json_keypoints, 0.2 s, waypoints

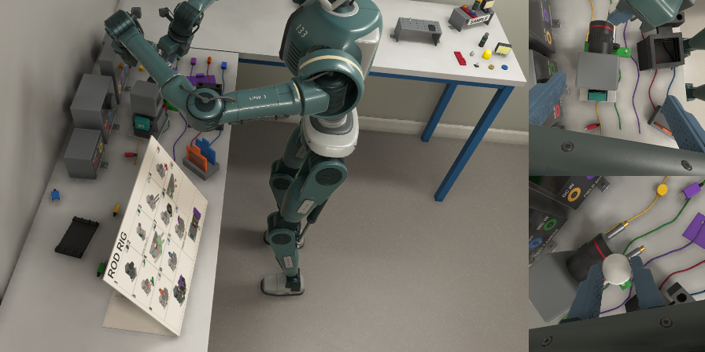R 512 -80 192, 34 -11 -93, -53 -85 -9, 31. L 543 60 289, -14 -44 -89, -96 30 0, 106. Base. Camera 244 1196 1226, -5 -63 -77, -99 -5 10
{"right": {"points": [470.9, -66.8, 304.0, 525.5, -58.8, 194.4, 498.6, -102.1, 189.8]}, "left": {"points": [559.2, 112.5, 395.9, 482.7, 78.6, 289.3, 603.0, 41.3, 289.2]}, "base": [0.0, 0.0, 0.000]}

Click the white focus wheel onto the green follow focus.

{"right": {"points": [435.1, -57.9, 266.3, 485.1, -44.1, 156.3, 465.0, -78.6, 150.2]}, "left": {"points": [568.1, 115.2, 338.9, 494.1, 76.1, 232.3, 616.7, 47.3, 232.2]}, "base": [0.1, 0.1, 0.000]}
